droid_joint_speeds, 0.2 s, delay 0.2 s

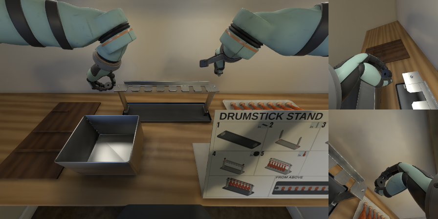R joints 127 70 -96 115 -145 98 -134, 549 -206 1143, 23 -27 -93, 96 -9 26, 20, tips 13 23 104, 20 56 105, 6 55 104. L joints 130 58 -100 106 -130 135 -46, 493 202 1113, 42 0 -91, 33 -93 16, 20, tips 14 -22 104, 20 -55 105, 6 -55 105. Torso joints 220. Base. Head 0 38. Camera 160 0 1343, 68 0 -73, 0 -100 0

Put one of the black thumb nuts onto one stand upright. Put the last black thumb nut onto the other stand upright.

[-0.25, -0.03, -0.09, 0.09, -0.24, -0.12, 0.28, 0.94, 0.000, 0.000, 0.000, 0.000, 0.000, 0.000, 0.000, 0.000, 0.000, -0.13, -0.23, -0.09, -0.56, -0.04, -0.20, -0.20, 0.94, 0.000, 0.000, 0.000, 0.000, 0.000, 0.000, 0.000, 0.000, 0.000, 0.000, 0.000, 0.000, 0.00, 0.00, 0.00]
